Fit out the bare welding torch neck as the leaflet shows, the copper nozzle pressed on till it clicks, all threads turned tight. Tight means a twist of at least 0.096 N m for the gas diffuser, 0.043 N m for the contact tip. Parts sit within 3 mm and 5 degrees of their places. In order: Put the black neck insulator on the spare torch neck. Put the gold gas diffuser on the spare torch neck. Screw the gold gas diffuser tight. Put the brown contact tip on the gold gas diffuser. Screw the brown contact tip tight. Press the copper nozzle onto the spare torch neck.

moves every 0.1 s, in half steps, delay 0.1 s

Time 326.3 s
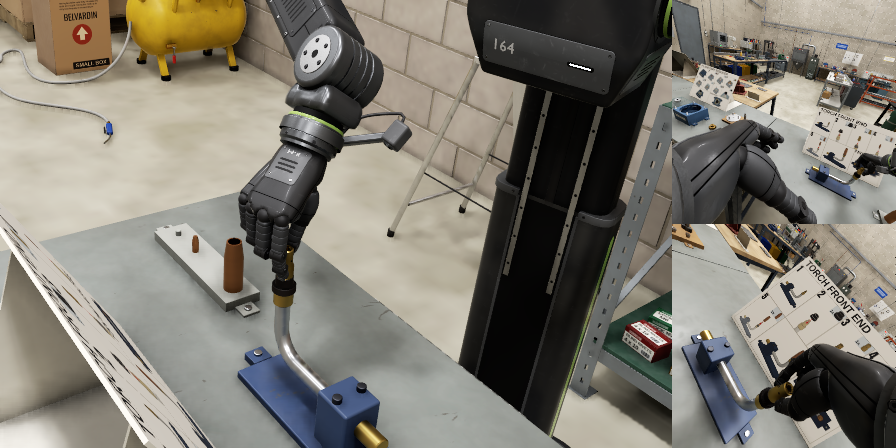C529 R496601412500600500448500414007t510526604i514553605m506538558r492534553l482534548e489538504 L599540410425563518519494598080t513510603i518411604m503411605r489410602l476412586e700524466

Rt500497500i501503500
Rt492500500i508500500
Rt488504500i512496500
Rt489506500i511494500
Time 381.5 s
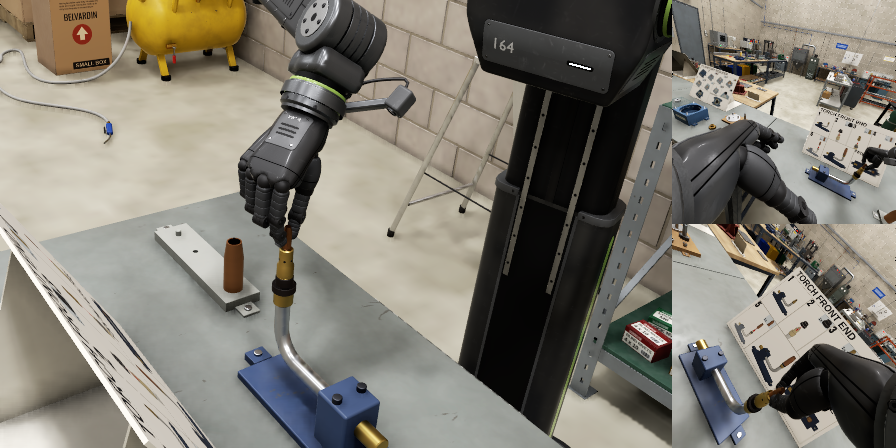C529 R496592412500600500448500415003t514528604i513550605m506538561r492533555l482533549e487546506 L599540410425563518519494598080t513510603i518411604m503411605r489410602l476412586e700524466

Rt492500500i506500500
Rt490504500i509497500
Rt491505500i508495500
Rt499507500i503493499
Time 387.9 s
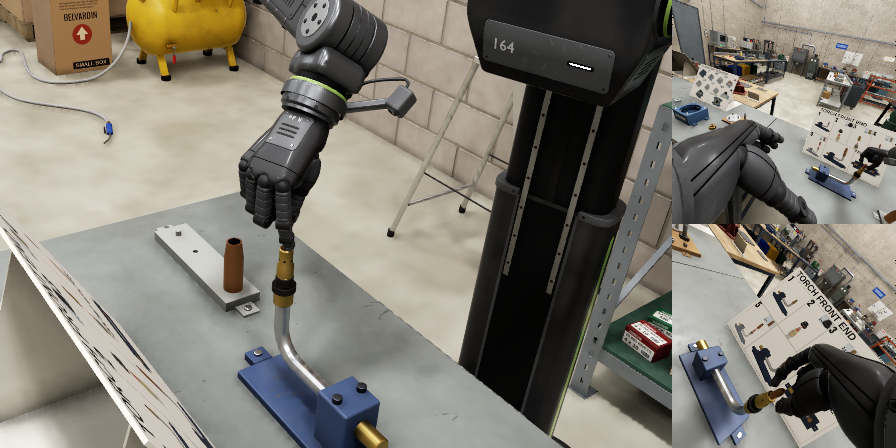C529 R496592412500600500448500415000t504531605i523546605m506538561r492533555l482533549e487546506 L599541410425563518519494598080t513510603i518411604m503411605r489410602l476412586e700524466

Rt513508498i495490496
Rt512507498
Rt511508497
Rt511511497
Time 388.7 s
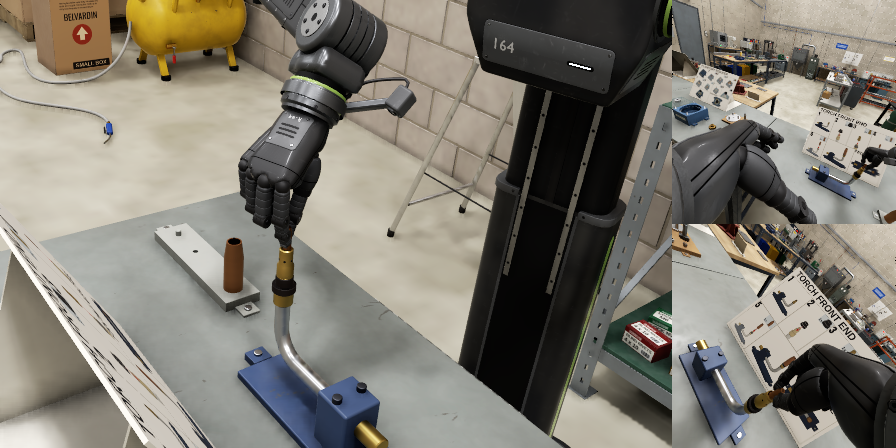C529 R496592412500600500448500415000t509532605i516546605m506538561r492533555l482533549e487546506 L599541410425563518519494598080t513510603i518411604m503411605r489410602l476412586e700524466

hold
Rt503500499i500501500
Rt503497499i500504500
Rt503495500i499506500
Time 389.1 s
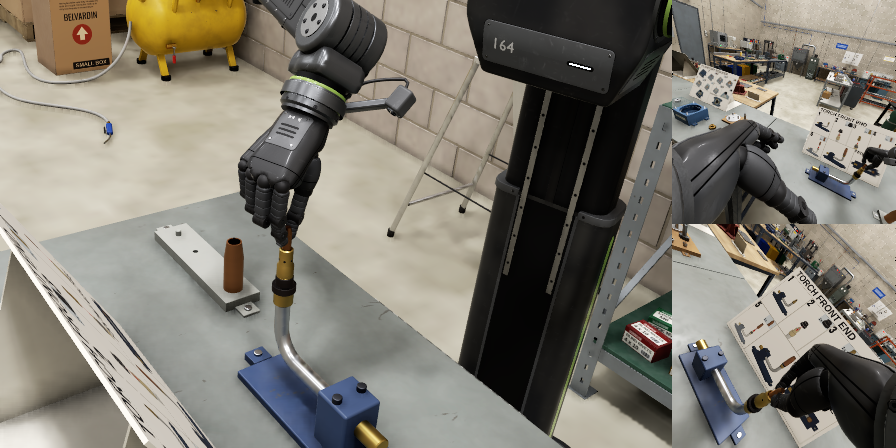C529 R495593412500600500448500415000t512530605i514547605m506538561r492533555l482533549e487546506 L599540410425563518519494598080t513510603i518411604m503411605r489410602l476412586e700524466

Rt501496500
Rt495498500i503502500
Rt491502500i508498500
Rt489505500i509495500
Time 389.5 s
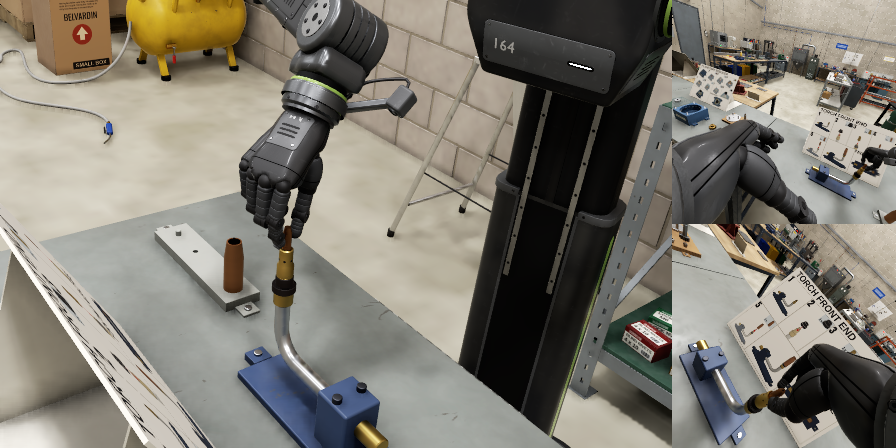C529 R496592412500600500448500415007t513526604i514552605m506538561r492533555l482533549e487546506 L600541410425563518519494598080t513510603i518411604m503411605r489410602l476412586e700524466

Rt494506500i506494500
Rt502509499i500492498
Rt509512498i495488496
Rt512513497i495486495
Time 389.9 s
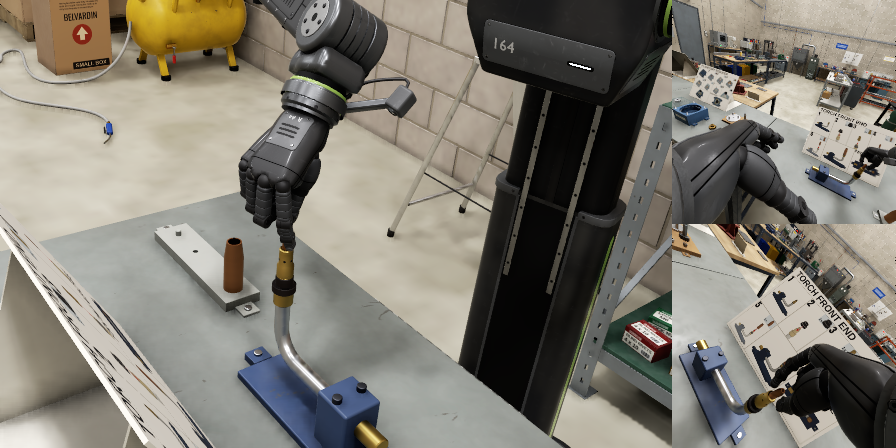C529 R496592412500600500448500415000t504532604i522546605m506538561r492533555l482533549e487546506 L599541410425563518519494598080t513510603i518411604m503411605r489410602l476412586e700524466

Rt512507499i496492497
Rt511508498i496492496
Rt511509497i495491495
Rt510511496i497490495
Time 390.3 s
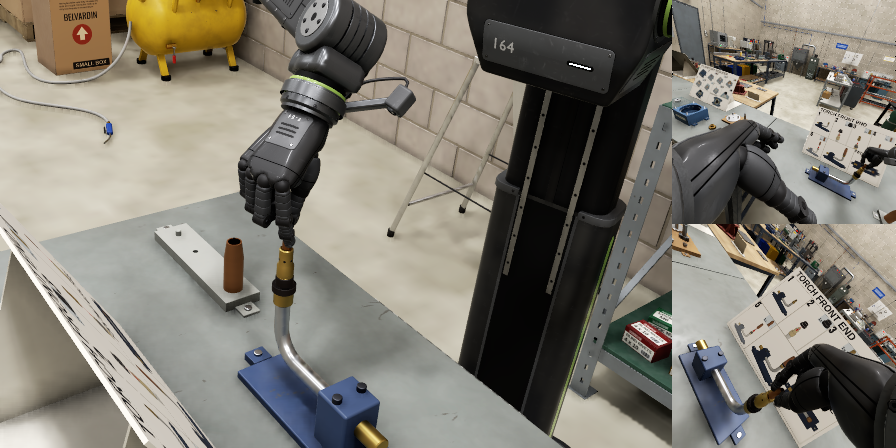C529 R496592412500600500448500415000t508533605i518545605m506538561r492533555l482533549e487546506 L599540410425563518519494598080t513510603i518411604m503411605r489410602l476412586e700524466

Rt510513495i498489495
Rt510514494i499488494
Rt509515494
hold
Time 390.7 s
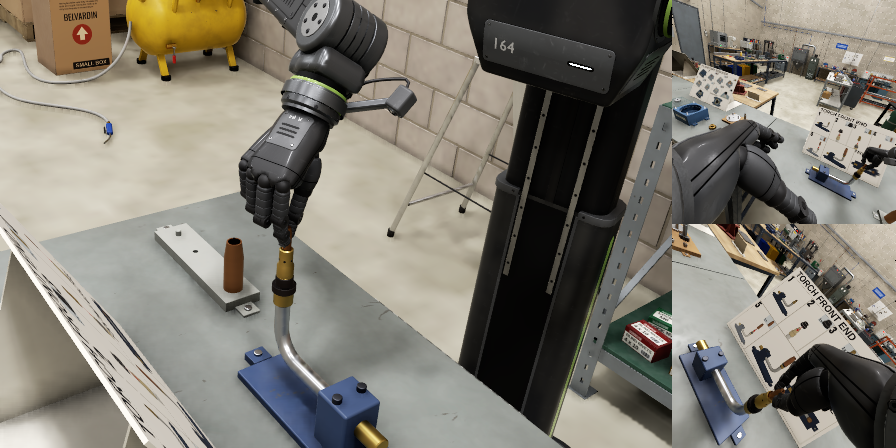C529 R496592412500600500448500415000t510531605i515546605m506538561r492533555l482533549e487546506 L599541410425563518519494598080t513510603i518411604m503411605r489410602l476412586e700524466

Rt506516494
Rt502498500i499502501
Rt502495500i498505501
Ri499505500
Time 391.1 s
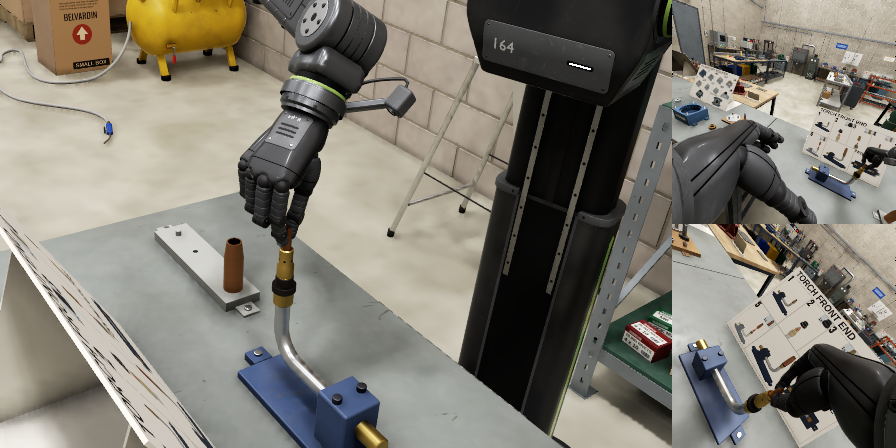C529 R495592412500600500448500415001t512529605i514548605m506538561r492533555l482533549e487546506 L599540410425563518519494598080t513510603i518411604m503411605r489410602l476412586e700524466

Rt498497499i502504499
Rt492500500i506501500
Rt490503500i509497500
Rt491505500i508495500
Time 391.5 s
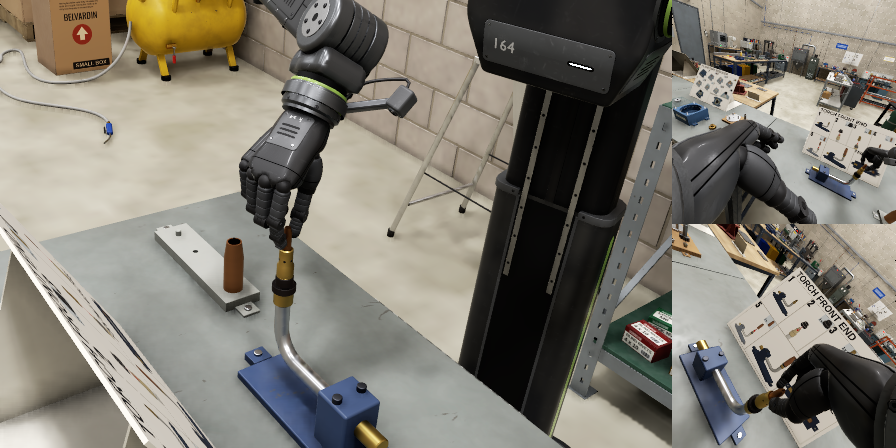C529 R496592412500600500448500415006t509526605i517552605m506538561r492533555l482533549e487546506 L600541410425563518519494598080t513510603i518411604m503411605r489410602l476412586e700524466

Rt498508500i502493499
Rt506511499i496489497
Rt512514497i494486495
Rt513508498i496491497
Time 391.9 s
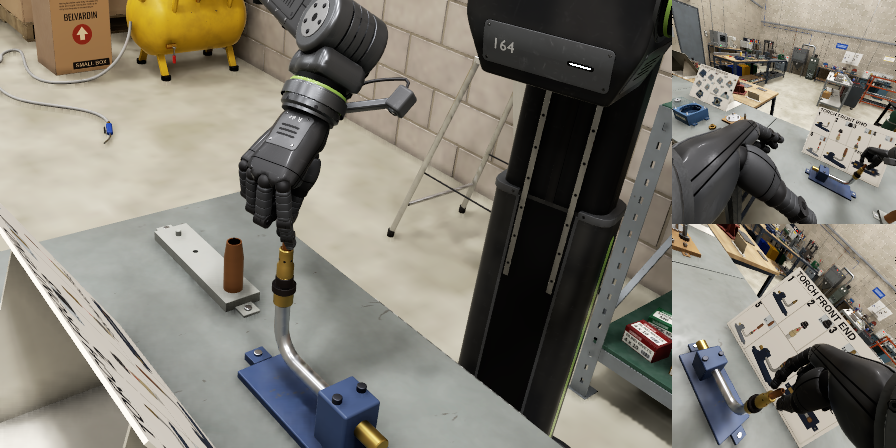C529 R496592412500600500448500415000t506534605i520544604m506538561r492533555l482533549e487546506 L599541410425563518519494598080t513510603i518411604m503411605r489410602l476412586e700524466

hold
Rt512508497i497491496
Rt511510496i497490495
Rt511512495i498489494
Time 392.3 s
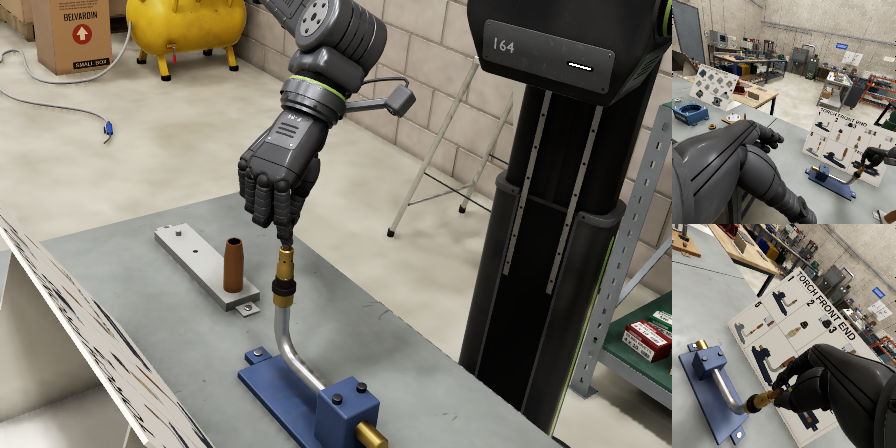C529 R495592412500600500448500415000t508533605i518545605m506538561r492533555l482533549e487546506 L599541410425563518519494598080t513510603i518411604m503411605r489410602l476412586e700524466

Rt510513495
Rt509515494i500487494
hold
Ri500486494
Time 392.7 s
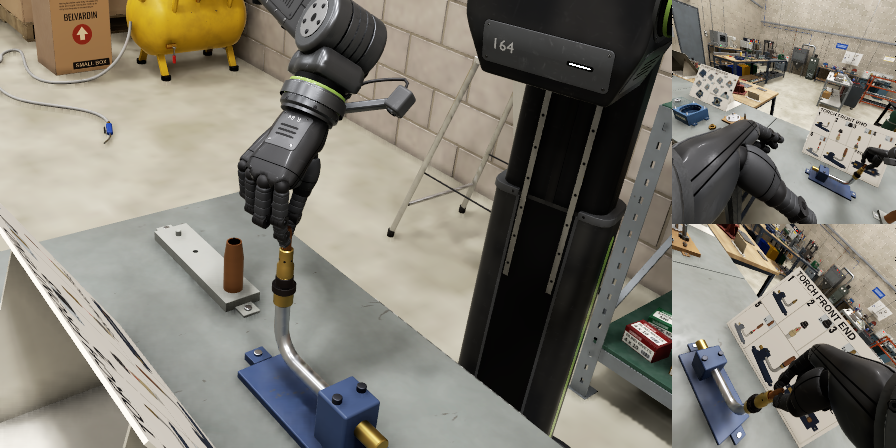C529 R495593412500600500448500415000t509532604i516546605m506538561r492533555l482533549e487546506 L599540410425563518519494598080t513510603i518411604m503411605r489410602l476412586e700524466

Rt505498500i499502500
Rt505496500i499505500
Rt505494500i499506500
Rt500496500i500504500
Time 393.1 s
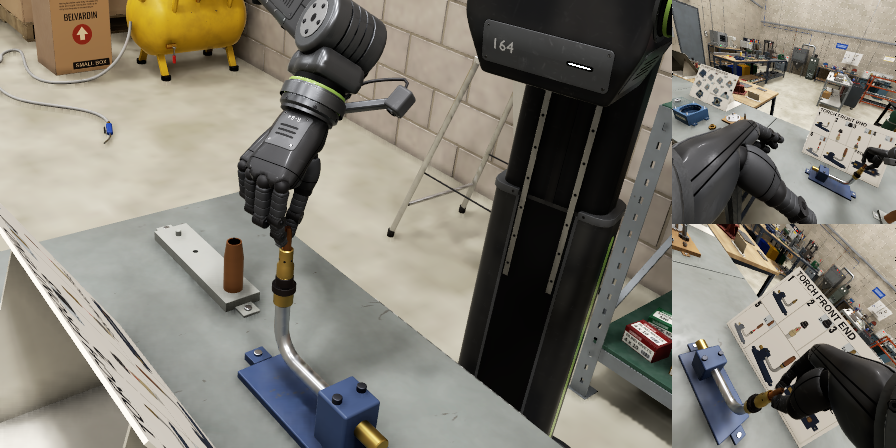C529 R495593412500600500448500415001t512529605i514548605m506538561r492533555l482533549e487546506 L599540410425563518519494598080t513510603i518411604m503411605r489410602l476412586e700524466

Rt494499500i504501500
Rt490502500i508498500
Rt490505500i509495500
Rt496506500i505494500
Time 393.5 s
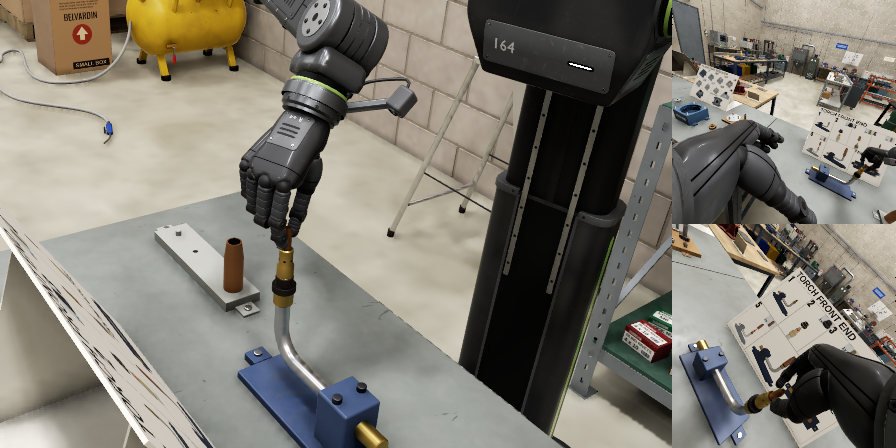C529 R496592412500600500448500415005t508526605i518551605m506538561r492533555l482533549e487546506 L600541410425563518519494598080t513510603i518411604m503411605r489410602l476412586e700524466

Rt504510499i499491498
Rt510513498i494487496
Rt511513497i494487495
Rt512507499i497492497
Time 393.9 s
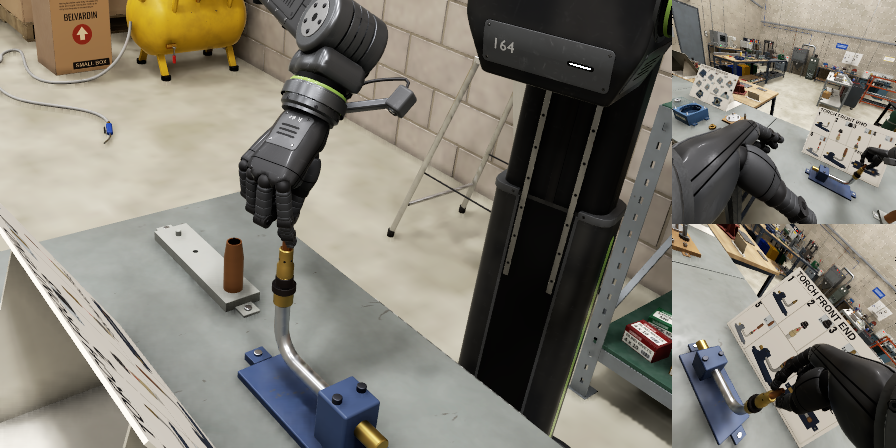C529 R496592412500600500448500415000t506534604i520544605m506538561r492533555l482533549e487546506 L600541410425563518519494598080t513510603i518411604m503411605r489410602l476412586e700524466

Rt512508498i498492497
Rt512510497i499492496
Rt511511496i498490495
Rt510512495i498488494
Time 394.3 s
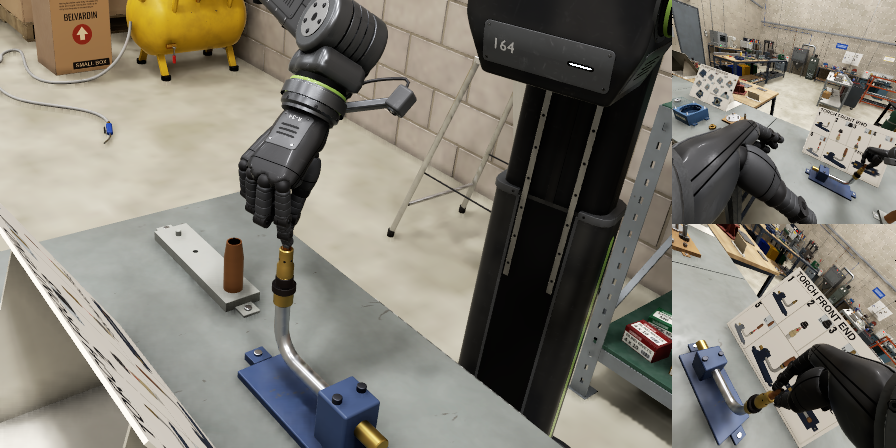C529 R496592412500600500448500415000t508533605i518545605m506538561r492533555l482533549e487546506 L599540410425563518519494598080t513510603i518411604m503411605r489410602l476412586e700524466

Rt510513494
Ri499487494
hold
hold
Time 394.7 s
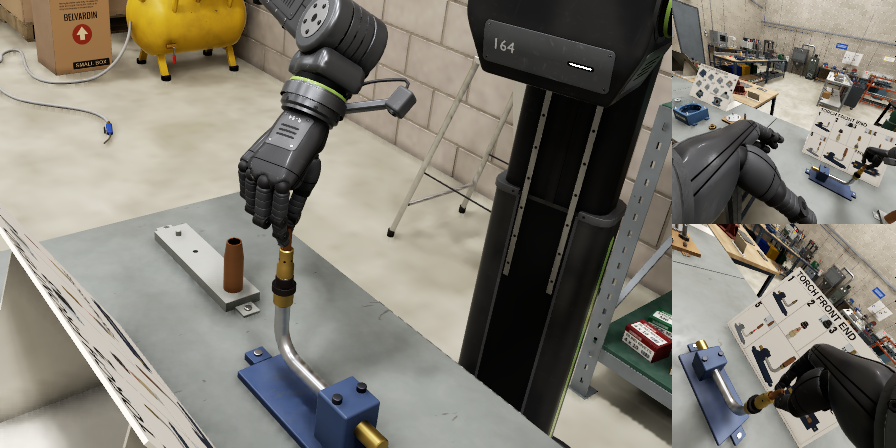C529 R495593412500600500448500415000t508532604i514545605m506538561r492533555l482533549e487546506 L599541409425563518519494598080t513510603i518411604m503411605r489410602l476412586e700524466

Rt506509497i502491496
Rt504499499i500501499
Rt505493500i499507500
Rt504493501
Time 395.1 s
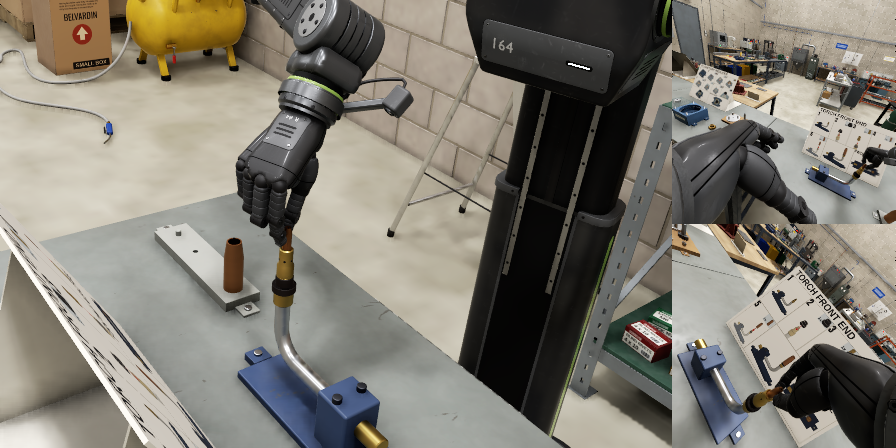C529 R495593412500600500448500415000t510532604i515546605m506538561r492533555l482533549e487546506 L599540410425563518519494598080t513510603i518411604m503411605r489410602l476412586e700524466

hold
Rt499498500
hold
Rt501500500
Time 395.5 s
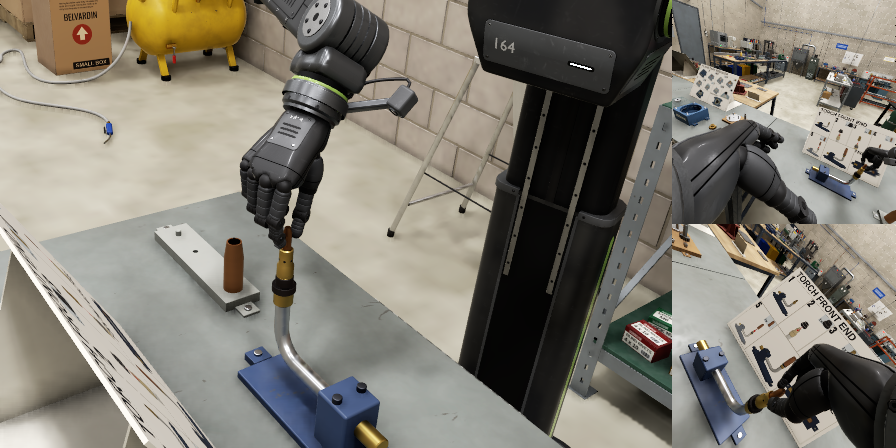C529 R496592412500600500448500415007t514525605i513552605m506538561r492533555l482533549e487546506 L600541410425563518519494598080t513510603i518411604m503411605r489410602l476412586e700524466

Rt500500501m500500501
Ri499501501r500500501l500500501
Rt499501500
Rt499506499i500497500m500499501
Rt500507500i501494500
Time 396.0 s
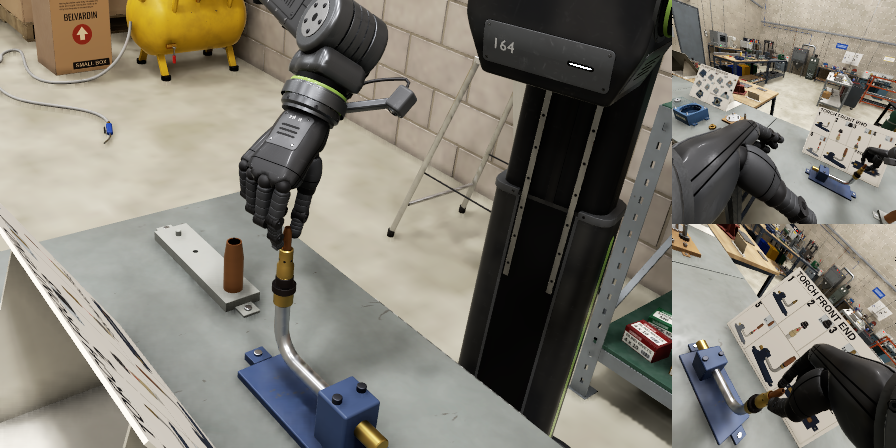C529 R496592412500600500448500415007t513526605i513553606m506537562r492533555l482533550e487546506 L600541410425563518519494598080t513510603i518411604m503411605r489410602l476412586e700524466

Rt500505500
Rt500499500i501495500
Rt500501499
Rt501509498i501494498m500500499r500500499
Rt501515495i501489495m500500497r500500498l500500498
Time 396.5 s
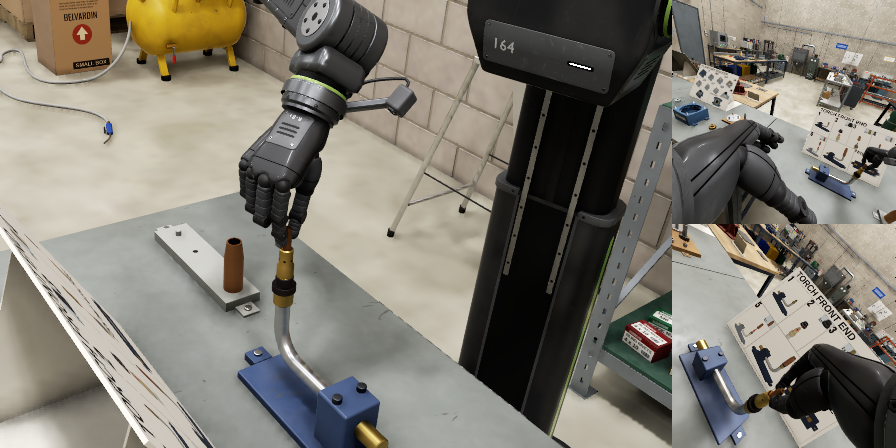C529 R496592412500600500448500415001t513529605i514548606m506537562r492533556l482533550e487546506 L599541410425563518519494598080t513510603i518411604m503411605r489410602l476412586e700524466

Rt501518494i502486494r500500497
Rm500500497l501500498
Rm500500497r500500498l501501498
Rt502516494r500500498
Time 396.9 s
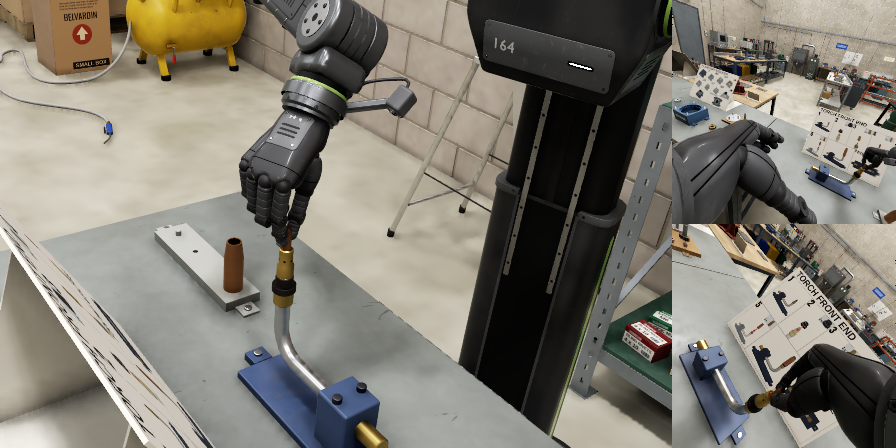C529 R496593412500600500448500415000t512531605i513547605m506537559r492533553l482533548e487546506 L600540410425563518519494598080t513510603i518411604m503411605r489410602l476412586e700524466

Rm500500497r500500498l500500498
hold
Rm500500497r500500498l500500498
hold
hold
Rm500501498r500501498l500501498
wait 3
